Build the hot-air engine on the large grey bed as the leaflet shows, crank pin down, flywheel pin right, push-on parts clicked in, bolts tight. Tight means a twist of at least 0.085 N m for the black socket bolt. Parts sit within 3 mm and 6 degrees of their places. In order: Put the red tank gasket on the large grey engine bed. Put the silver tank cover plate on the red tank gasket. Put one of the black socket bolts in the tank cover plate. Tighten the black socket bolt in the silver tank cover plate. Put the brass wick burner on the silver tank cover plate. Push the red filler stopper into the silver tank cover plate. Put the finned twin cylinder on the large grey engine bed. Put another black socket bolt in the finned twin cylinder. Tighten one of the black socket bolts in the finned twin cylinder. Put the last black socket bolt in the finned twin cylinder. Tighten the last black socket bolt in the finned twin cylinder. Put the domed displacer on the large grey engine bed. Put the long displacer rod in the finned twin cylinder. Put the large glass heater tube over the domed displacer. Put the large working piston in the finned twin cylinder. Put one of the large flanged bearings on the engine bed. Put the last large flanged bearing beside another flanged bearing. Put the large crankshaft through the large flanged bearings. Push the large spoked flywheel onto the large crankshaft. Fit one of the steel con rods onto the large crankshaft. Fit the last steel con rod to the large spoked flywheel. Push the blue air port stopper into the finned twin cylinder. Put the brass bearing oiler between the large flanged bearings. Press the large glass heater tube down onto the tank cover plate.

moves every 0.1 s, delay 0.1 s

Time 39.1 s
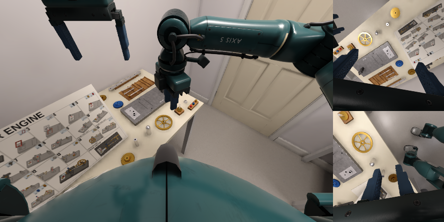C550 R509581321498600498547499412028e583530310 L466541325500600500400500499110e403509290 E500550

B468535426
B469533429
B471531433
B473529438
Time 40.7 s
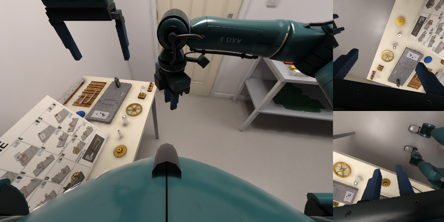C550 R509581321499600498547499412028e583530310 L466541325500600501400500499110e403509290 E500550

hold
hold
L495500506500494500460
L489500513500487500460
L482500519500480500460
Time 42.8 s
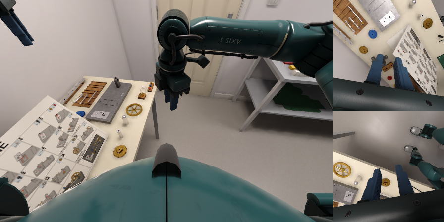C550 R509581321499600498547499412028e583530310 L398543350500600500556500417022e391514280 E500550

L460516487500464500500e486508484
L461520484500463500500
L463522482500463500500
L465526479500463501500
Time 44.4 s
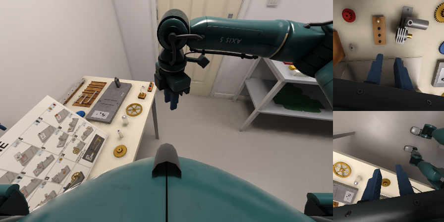C550 R509581321499600498547499412028e583530310 L352605306500600500538500592022e371542234 E500550

L499521484500488500500e501507488
L500510492500494500500
hold
L500500500
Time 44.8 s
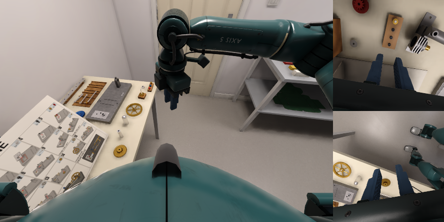C550 R509581321499600498547499412028e583530310 L352615298500600500519500598022e372545227 E500550

hold
L500502500
L501511501
L502522501
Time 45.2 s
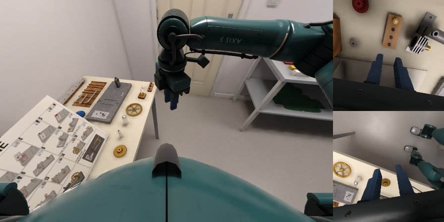C550 R509581321499600498547499412028e583530310 L352616298500600500519500598022e371545227 E500550

L503530501
L504533500
L504529500
L503523500
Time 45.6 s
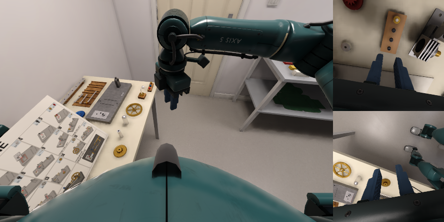C550 R509581321499600498547499412028e583530310 L353630298500600500519500598022e371543232 E500550

L501513500
hold
L500500500
hold
L500501500
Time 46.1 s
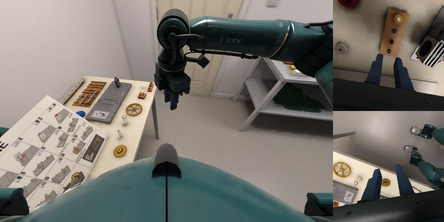C550 R509581321499600498547499412028e583530310 L354634299500600500519500598022e371542235 E500550

L500509500500501500500
L501518500
L500519501
L500516500
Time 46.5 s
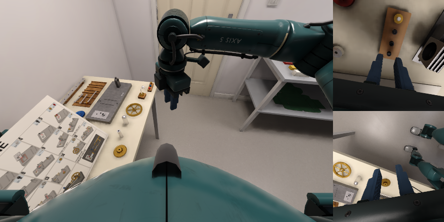C550 R509581321499600498547499412028e583530310 L354640299500600500520500598022e371542238 E500550

L500514500
L500513500
Le501502503
L500502500
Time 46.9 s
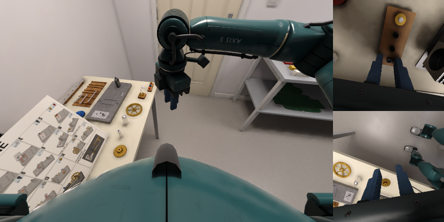C550 R509581321499600498547499412028e583530310 L354646299500600500520500598022e372542244 E500550

hold
hold
L500500500500500500478
hold
hold
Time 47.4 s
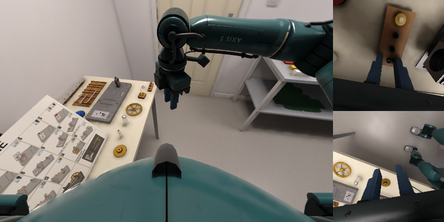C550 R509580321499600498547499412028e583530310 L354645299500600500520500598021e372542244 E500550

hold
hold
hold
hold
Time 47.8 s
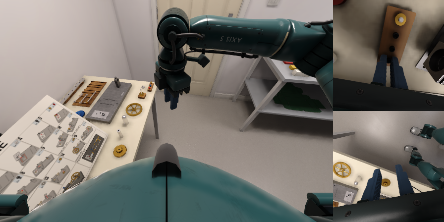C550 R509580321499600498547499412028e583530310 L354645299500600500520500598009e372542244 E500550

hold
L500491500
L500481501
L501475505500503500500
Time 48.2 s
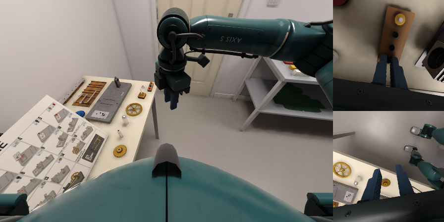C550 R509580321499600498547499412028e583530309 L354643299500600500520500598008e371542242 E500550

L501472510500506500500
L502464519500511500500
L504456527500515500500
L508453534499518500500
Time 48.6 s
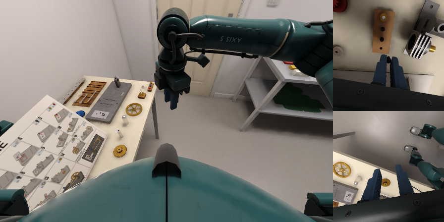C550 R509580321499600498547499412028e583530310 L354628305500600501533500595008e371542238 E500550

L512454539499520500500
L517459542500522500500
L522465546500523500500
L528473548500523500500
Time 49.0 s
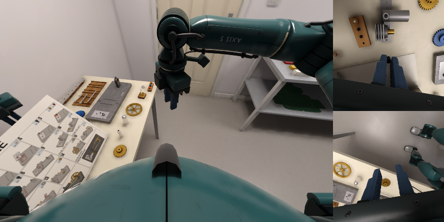C550 R509580321499600498547499412028e583530310 L361608323500600500561500579008e372538248 E500550

L532482549500524500500
L535492549500525500500
L538502548500526500500
L540513544501526500500
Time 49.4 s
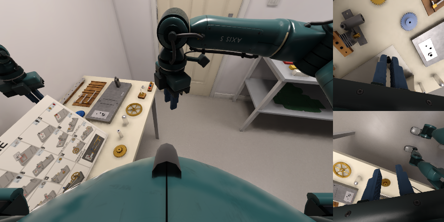C550 R509580321499600498547499412028e583530310 L375602344500600499586501551008e379534268 E500550

L541524539501526500500
L539535531501526499500
L537543523500525499500
L531548514501523500500
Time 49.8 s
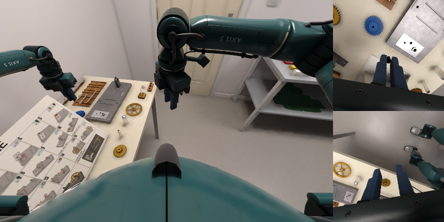C550 R509580321499600498547499412028e583530310 L393614360500600499599500513008e391538287 E500550

L525550507501521500500
L517542501501515500500
L511531499501510500500
L505522499
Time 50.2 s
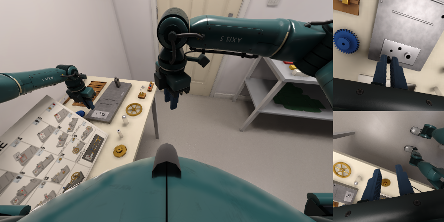C550 R509580321499600498547499412028e583530309 L403634363500600500599500485008e399549294 E500550

L502516499500502500500
L500508500
hold
L500500500
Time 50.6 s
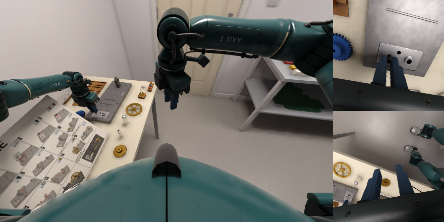C550 R509580321499600498547499412028e583530310 L404639363500600500598500482008e402553295 E500550

hold
hold
L500502499
L501504499501500500500
L501505500
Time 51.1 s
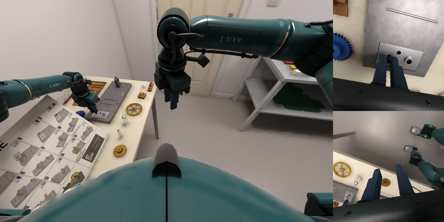C550 R509580321499600498547499412028e583530310 L404640363500600500598500482008e402553295 E500550

L500505500
L500505500
L500505500
hold
